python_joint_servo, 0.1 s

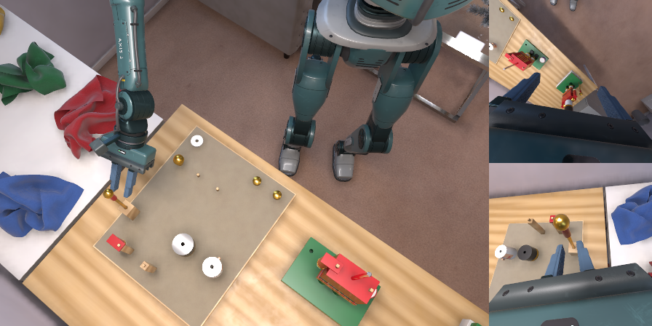R joints 49 86 -84 92 34 -22 -113, 470 -573 912, 67 -21 -71, -30 -95 0, 24. L joints 138 24 -125 65 -47 99 -150, 513 205 1315, 0 0 -100, 0 100 0, 110. Torso joints 478. Base. Camera 685 -266 1767, -34 -4 -94, -10 99 0
right.servo_j([0.863, 1.506, -1.461, 1.600, 0.599, -0.375, -1.968])
right.gripper.move(0.024)
left.servo_j([2.412, 0.423, -2.190, 1.135, -0.820, 1.732, -2.610])
left.gripper.move(0.110)
torso.move(0.478)
base.move(0.000, 0.000, 0.000)

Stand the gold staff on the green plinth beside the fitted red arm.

right.servo_j([0.881, 1.443, -1.460, 1.509, 0.673, -0.364, -2.054])
